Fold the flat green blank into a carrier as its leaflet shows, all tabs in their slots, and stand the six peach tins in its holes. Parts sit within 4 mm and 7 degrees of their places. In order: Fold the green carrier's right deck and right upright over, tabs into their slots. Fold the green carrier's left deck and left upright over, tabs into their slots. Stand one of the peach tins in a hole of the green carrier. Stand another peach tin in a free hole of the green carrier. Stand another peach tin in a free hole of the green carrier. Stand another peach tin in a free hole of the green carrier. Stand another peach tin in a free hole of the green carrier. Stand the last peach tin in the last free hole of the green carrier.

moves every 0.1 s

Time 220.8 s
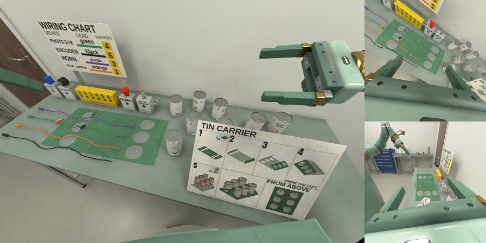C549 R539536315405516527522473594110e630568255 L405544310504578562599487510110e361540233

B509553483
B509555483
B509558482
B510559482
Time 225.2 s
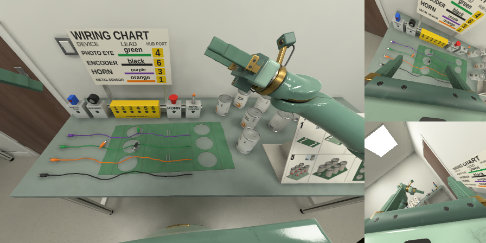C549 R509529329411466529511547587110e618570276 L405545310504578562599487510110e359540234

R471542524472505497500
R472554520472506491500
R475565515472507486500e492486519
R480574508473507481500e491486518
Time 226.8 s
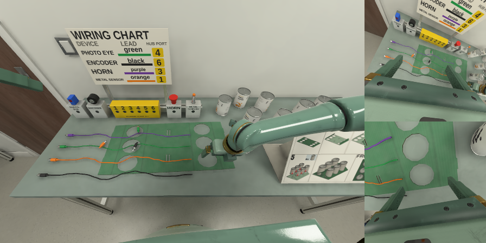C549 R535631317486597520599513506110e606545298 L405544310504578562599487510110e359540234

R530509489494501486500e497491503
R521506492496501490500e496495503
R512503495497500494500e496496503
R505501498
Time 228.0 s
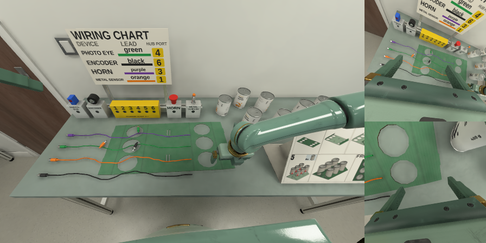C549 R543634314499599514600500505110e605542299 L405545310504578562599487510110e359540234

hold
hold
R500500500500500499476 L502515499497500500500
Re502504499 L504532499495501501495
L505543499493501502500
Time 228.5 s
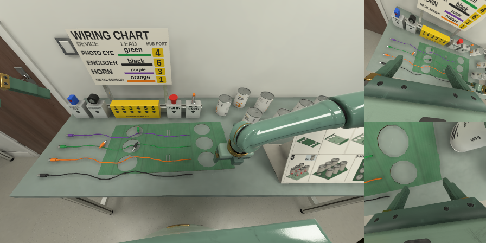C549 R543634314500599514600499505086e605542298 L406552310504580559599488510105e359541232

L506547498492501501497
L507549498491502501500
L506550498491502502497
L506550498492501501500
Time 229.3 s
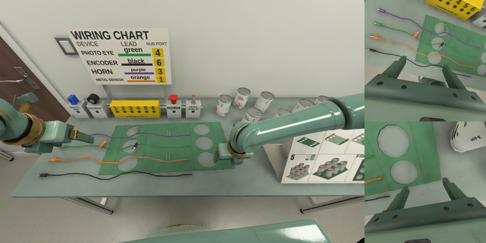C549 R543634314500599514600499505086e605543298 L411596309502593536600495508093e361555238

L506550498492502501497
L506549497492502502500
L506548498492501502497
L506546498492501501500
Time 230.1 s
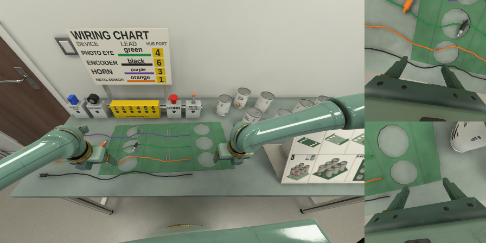C549 R543634314500599514600499505086e605543298 L416633308500599514600499505087e370575245

hold
L500500500
hold
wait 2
R503506506497500500500 L498507505497500500500
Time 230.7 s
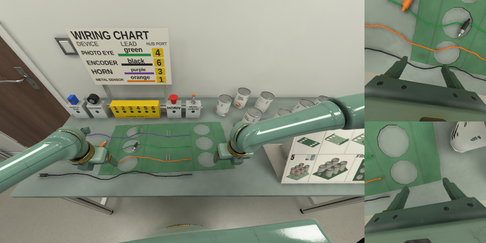C549 R543634314500599514600499505086e605543298 L416634308499599514600500505087e370575245

R505514514494500500500 L495515511493500499500
R507521519491500500500 L493522516491500499500
R507525520490500500500 L493526517491499500500
R504522514494500500500 L495522511494499500500
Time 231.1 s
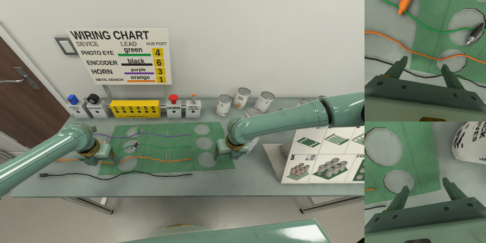C549 R546643321500600501600500505086e602546300 L413643314500600502600500506087e376580252

R502516505 L498517504
R501512500 L499512500
R500510499 L500509499
R500506500 L500506500
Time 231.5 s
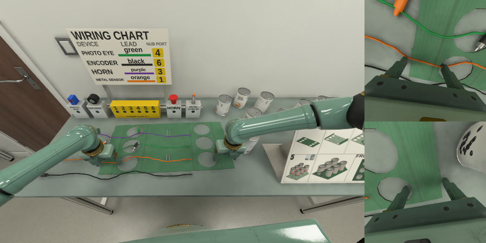C549 R546648323499600500600501505086e600550302 L412648316500600500600500506087e378583254

hold
L500506500
hold
hold
R500504500500500498474 L500505500500500500473
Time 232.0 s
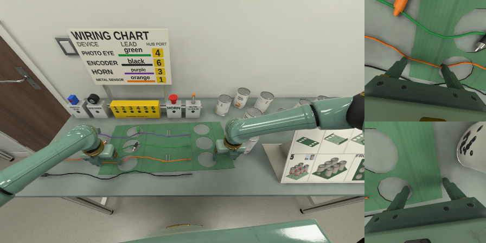C549 R546648323500600500600500505086e600550302 L412648316499600500600501506087e378583254

R501503500 L500504500
R501503500500500498500 L500503500500500501500
R501502500500500496500 L500502500500500502500
R501501500500500493500 L500501500500500506500
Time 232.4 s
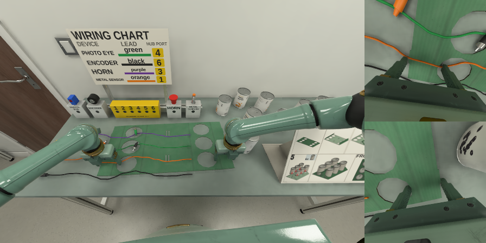C549 R546648323501600500600499505076e600549302 L413648315499600500600501506087e378583254

R501499500500500489500e483501510 L500499500500500511500
R499498500500500486500e478503512 L502498499499500514500
R499497500501500483500 L502497499499500517500
R500497501501499481500 L499496500499500519500
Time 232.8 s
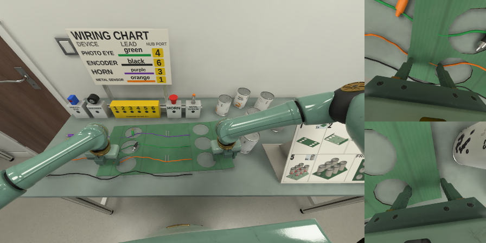C549 R545646323519598501598481504075e591549307 L414647315481598499598519505060e381584259

R501497501501499482500e466502514 L498496501499500518500
R502499501501499488500 L498498501500500511500
hold
R500501500500500501500 L500500500500500499500
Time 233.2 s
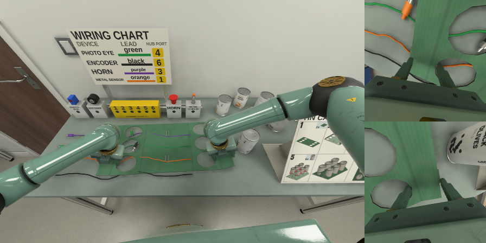C549 R545644323534594501594466504075e583548311 L414645315466594498594534505060e385584263

hold
hold
R501500500 L500500500
hold
L499500499500500497526
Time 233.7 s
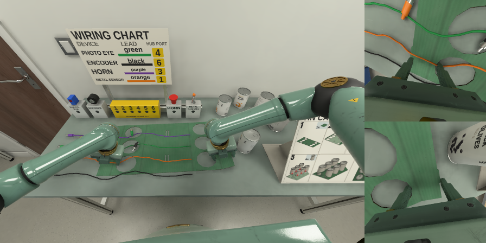C549 R545644322532595501595468504075e584548310 L414645315467594498594533505060e385584263

L495500497501499491500
L493500496501499486500
R500500500 L496504498501499484500
L498506500501500484500
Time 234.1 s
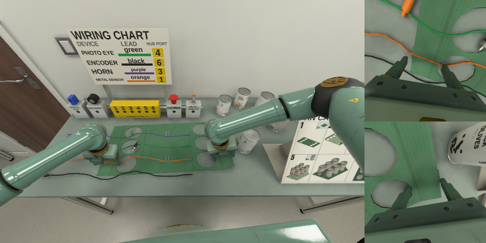C549 R545644322532595501595468504075e584548310 L412646314485599499599515506086e379582256

L499509500501500487500
L499509500501500491500
L500505500501500495500
L500503500
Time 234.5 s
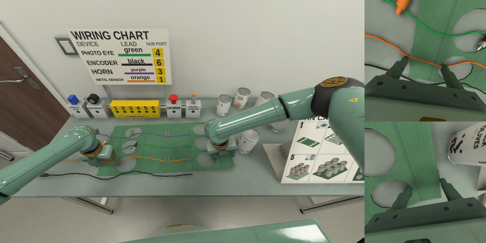C549 R545644323533595501594467504075e584548310 L412648314500600500600500506086e377582253

hold
hold
L500503499
hold
hold
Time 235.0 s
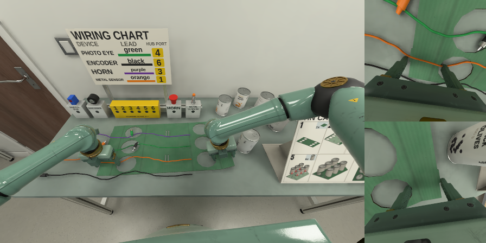C549 R545644323532595501595468504075e584548310 L412648314499600500600501506085e377582252

L500503499500500499474
hold
hold
hold
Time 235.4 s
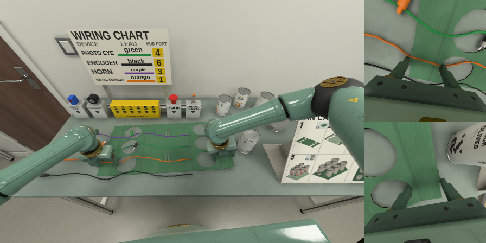C549 R545644323533595501594467504075e584548310 L411648314500600500600500507075e377582252

L500502500500500502500
L500501500500500506500
R500501500 L501499500499500511500
R500502500500499499500 L501498499499500516500
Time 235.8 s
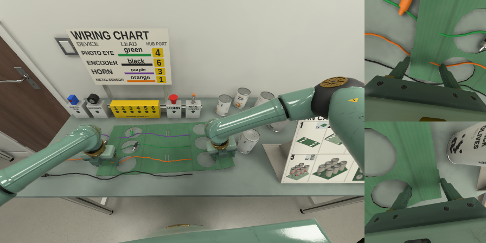C549 R545644323533595501594467504075e584548310 L412647314488599499599512507075e378582255

R500503499500498498500 L502497499499500518500
R499503499500498495500 L503497500499500519500
R499501500500499492500 L503497500499501518500
R497500499500499490500e481507505 L503498500499501517500
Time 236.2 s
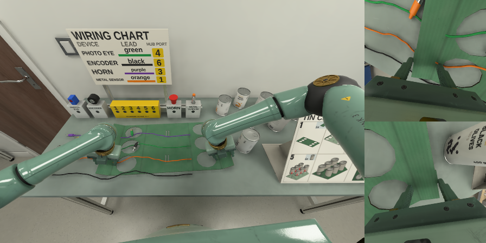C549 R546643323541591502591459504064e581548312 L411644314462593498592538507060e383583262

R495501499500499490500 L508500500499501514500
L504501501
R499501501
hold
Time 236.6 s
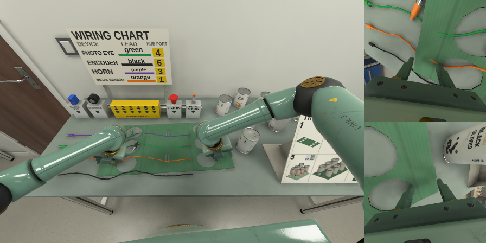C549 R545643323547588502588453504059e575550313 L412643314454589497588546506058e387584267

R501500501 L500500501500500500500
hold
hold
R500501500
hold
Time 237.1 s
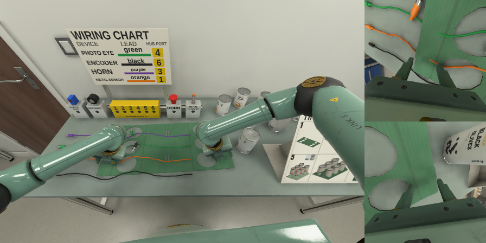C549 R545643322546589502588454505059e576549312 L412643314454589497589546506059e387584266

R500500500500500500527 L500501500500500500527
R500499500500500501500 L501500499
R498499500500499503500 L504500498500500498500
R492501501499499507500 L502502499501500493500
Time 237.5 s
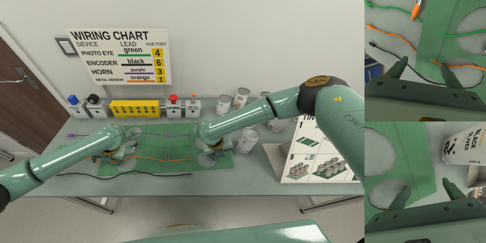C549 R545642323545589502589455505086e577549312 L412642314455589497589545506085e386583266

R486501500499499512500 L500503499501500487500
R483501498500500514500 L498503499501500485500
R481502497500500513500 L498502499501500485500
R476503498499500509500 L498502500501500485500
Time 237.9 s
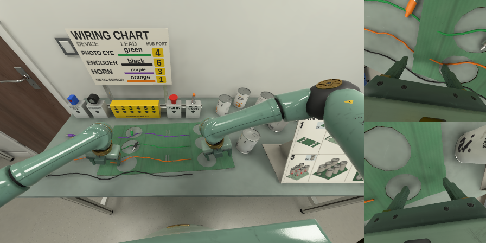C549 R538643322527596502596472506086e582550310 L412644314475597498597525506086e380582259

R471503498 L497502501501500485500
R477505499 L498504500502500487500
R488507498 L500506500502500489500
R496505499 L502507500501500490500
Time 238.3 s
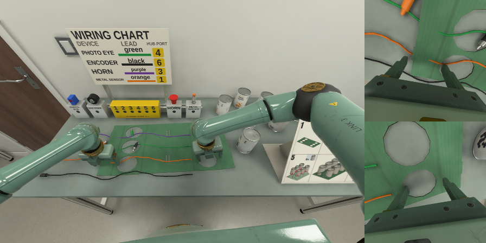C549 R529645322525597501597475506085e576553312 L412646314495600500600505506086e377581253

L502507500500500491500
L503505500500500495500
L505502500500500498500
L507500500500500499500
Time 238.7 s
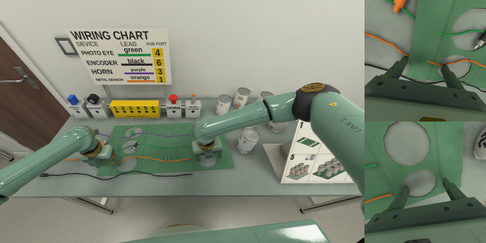C549 R528645322524597501597476506085e576553312 L413648314503600500600497506086e377582252

L507499500500500499500
R499503499 L505496500
L505492500
L507488501500500500500
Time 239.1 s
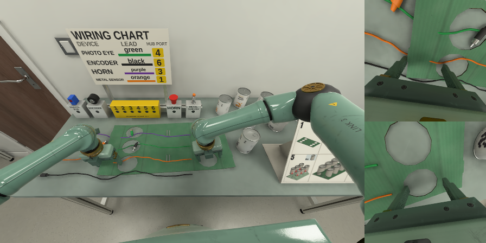C549 R529645322524597501597476506085e576553312 L415646314503600500600497507087e377581253

L509487501
L513486501500500500500
L517486500
L524489501500501500500
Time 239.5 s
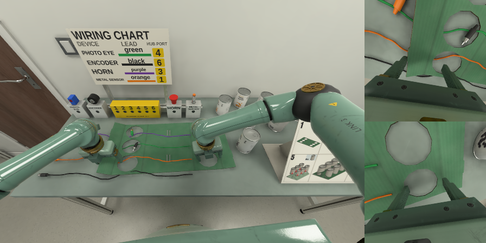C549 R529645322524597501597476506085e576553312 L418640315501600501600499507088e377580255

L530493501499501500500
L528496501
L520498501500500500500
L505496500
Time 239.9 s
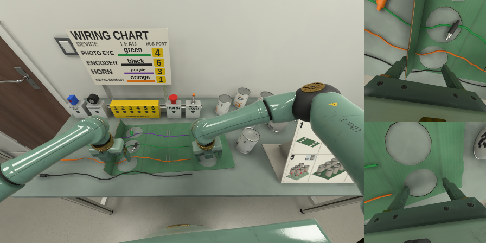C549 R528645322524597501597476506085e576553312 L427638315499600500600501507087e380581261

L490492499500500500500
L481488499500500501500
R500503499 L478487499500501502500
R509498500500500500500 L482490499499500502500
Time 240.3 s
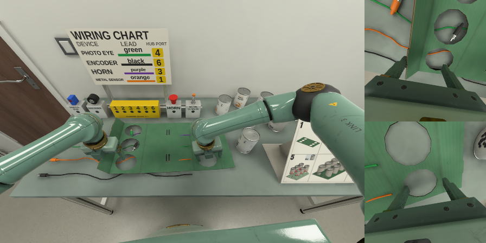C549 R528645322524597501597476506085e576553312 L421633314497600501600503506086e376577258

R520492500500500501503 L489494500499500502483
R530493501500500505500 L503499500500500500500
R535499501499500509500 L518505500500500497480
R531503501499500508500 L528516501500500497500e515518506
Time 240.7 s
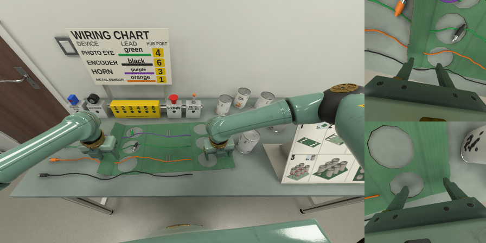C549 R540643322516599501598484506088e592551306 L422633314498600500600502506055e377577259

R522503501500500506500 L530527502500500498495e521524506
R510504501500500507500 L523530502
R502506500499500509500 L515527500
R500507499499500509500 L507521499501500500500
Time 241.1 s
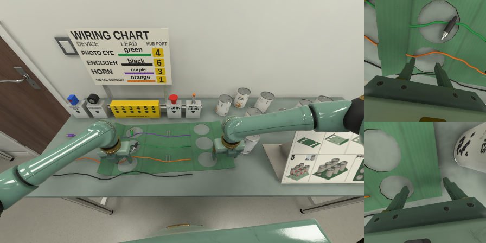C549 R546645323505600500600495507088e601553300 L432645315500600499600500506050e385586261

R499506500500500508500 L503515499
R499503499500500505500 L500508500
L500503500
R499500500
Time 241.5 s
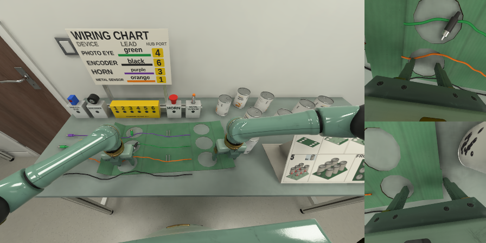C549 R546647323497600500600503507088e604555298 L432649315499600500600501506050e386588261

hold
hold
R500500500
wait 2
R496500500500501501500 L502503500500500500515
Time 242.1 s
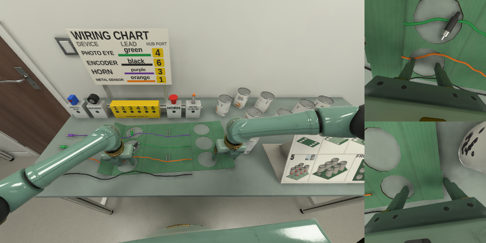C549 R545647323497600500600503507088e604555298 L432648315499600500600501506054e386588261

R492499500500501502500 L503504500
R493495500 L503504500
R493491500499500500500
R492488500
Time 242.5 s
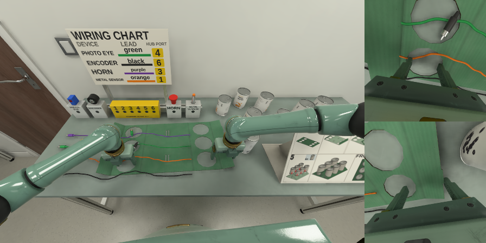C549 R544644323497600500600503505090e603554299 L432649315499600500600501506063e386588261

R490487499500499500500
R486486499500499500500
R481486499500500500500
R475490499500500500500
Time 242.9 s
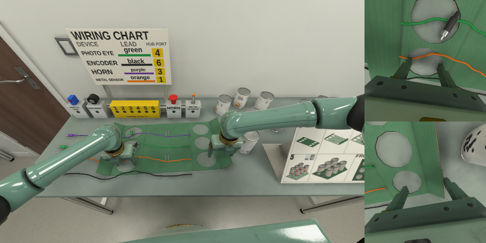C549 R538638323500600500600500505090e601551301 L432649315499600500600501506063e386588261

R473494498500500500500
R477498499500500500500
R483500499
R491500499
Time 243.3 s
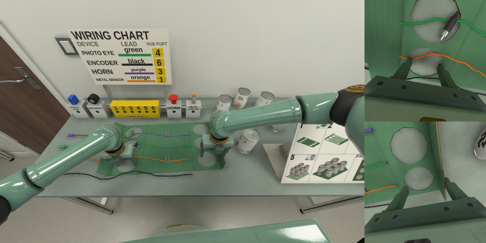C549 R530637322501600500600499505089e594551306 L433648315499600500600501506064e387588261

R496500499
R498500499500499500500
hold
hold
hold
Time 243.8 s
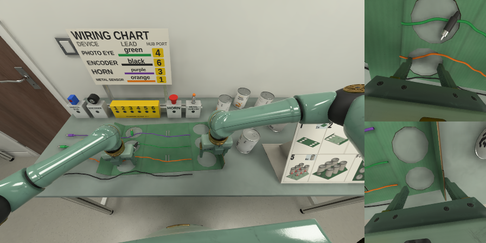C549 R530637322501600501600499506089e593551306 L433648315499600500600501506064e387588261

R508495501
R516490501
R519488501500499498500
R519488502500499497500 L503502500
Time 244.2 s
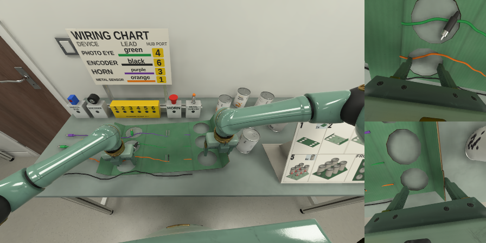C549 R535634322502600501600498507088e597548304 L433648315499600500600501506064e386588261

R515491502499500497500 L505494500501500499500
R514494502500500496500 L508486500501500497484
R520498501501500492500e502490500 L519487501501499492500
R529502501501500487464 L531494502501500486489
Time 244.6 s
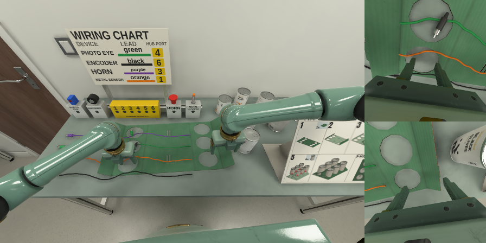C549 R543631323509600501599491507088e600544302 L437645315505600501600495507049e386587261

R536504502501500484500 L537498502501500484500
R538506503501500483460 L538499502501500483490
R528516502501500486460 L539499502501500483500
R513525501501500490460 L539498502501500483489
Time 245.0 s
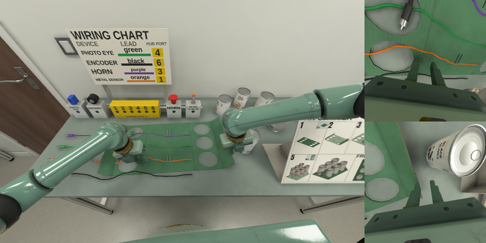C549 R557635324531595502595469506012e598544303 L454644316530595502595470506027e391592261

R504524500500500494500 L538498502501500483500e515516494
R499517500500500497500 L536499502502500483491
R492506499501500500500 L531502502502500486500
R486495498500500505500 L524506502501500491495
